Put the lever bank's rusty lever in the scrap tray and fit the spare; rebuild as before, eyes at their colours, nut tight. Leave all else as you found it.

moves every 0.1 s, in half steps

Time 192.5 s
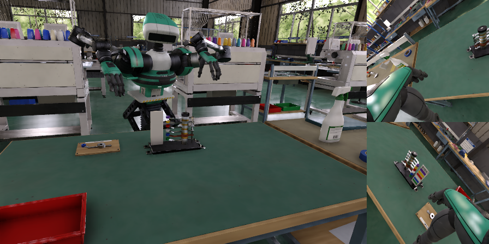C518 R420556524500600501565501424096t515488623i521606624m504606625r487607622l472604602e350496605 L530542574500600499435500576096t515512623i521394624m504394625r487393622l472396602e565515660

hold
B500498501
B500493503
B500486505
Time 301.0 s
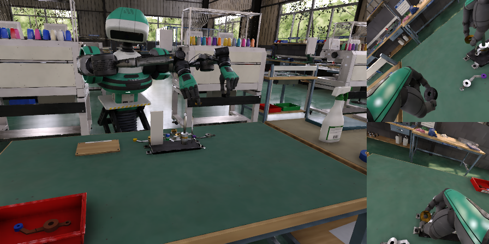C518 R512561504536593502506500400012t516527624i516565625m506544565r490542558l478541553e412525509 L551558539500600500467500594015t516474624i516432625m507455563r490457556l478458551e536530644

R428494430t500507498i500493498m500501498l500501498e426512458
R433498436t500506499i501495499
R452520455t500504499i501496499l501500500
R475536477m500499501r500500501l501499501
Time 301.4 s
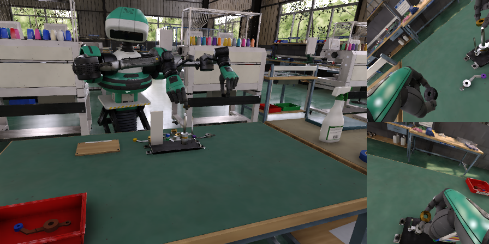C518 R500564493536593503507500400013t516527624i516565625m506545564r490542557l478542552e398528501 L550558539500600500467500594015t516474624i516432625m507455563r490457556l478458551e536530644

R492528492i500496499m500499502l501499502
Rr500500502
R500500502m500500502
hold
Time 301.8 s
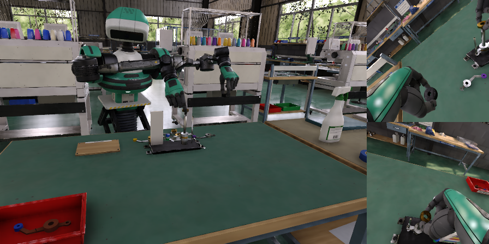C518 R500566492536593502506500400012t516527624i515565625m506544566r490542559l479541553e396530501 L551558540500600500467500594015t516474624i516432625m507455563r490457556l478458551e536530644

hold
R500502504
R502506506
R500508506
R500508502
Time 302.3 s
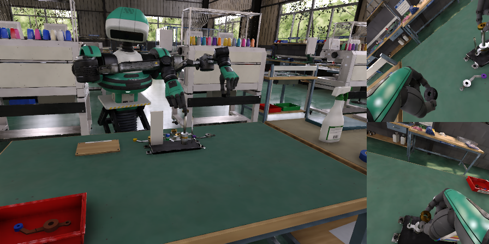C518 R500567493536593503507500400012t516527624i515565625m506544567r490542559l479541553e397531501 L551558539500600500467500594015t516474624i516432625m507455563r490457556l478458551e536530644

R498508500
R500510500
R500510500
R500508500
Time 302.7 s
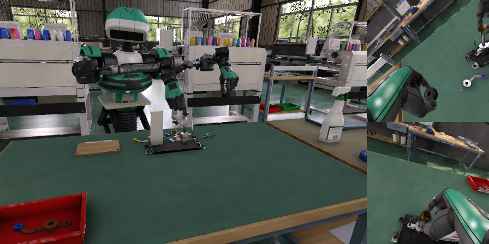C518 R500569493536593503506500400012t516527624i515565625m506544567r490542559l479541553e397532501 L550558539500600500467500594015t516474624i516432625m507455563r490457556l478458551e536530644

R498508500
R498510500
R500510500
R500508500
